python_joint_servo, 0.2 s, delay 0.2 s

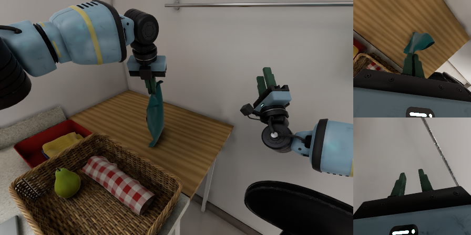R joints 115 35 -113 92 -45 -69 43, 698 -176 1214, 84 13 53, -52 -7 85, 33. L joints 134 21 -107 60 103 -83 43, 660 190 1151, 26 3 -96, 11 -99 0, 4. Torso joints 458. Base. Head 10 35. Camera 168 15 1392, 81 14 -57, 17 -99 0
right.servo_j([2.007, 0.615, -1.972, 1.601, -0.783, -1.197, 0.743])
right.gripper.move(0.033)
left.servo_j([2.336, 0.363, -1.869, 1.041, 1.796, -1.448, 0.747])
left.gripper.move(0.004)
torso.move(0.458)
base.move(0.000, 0.000, 0.000)
head.move(0.173, 0.610)

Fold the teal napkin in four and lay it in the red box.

right.servo_j([2.009, 0.614, -1.972, 1.602, -0.781, -1.197, 0.741])
left.servo_j([2.372, 0.463, -1.895, 1.059, 1.792, -1.390, 0.875])
left.gripper.move(0.001)
base.move(0.000, 0.000, 0.001)
head.move(0.172, 0.607)
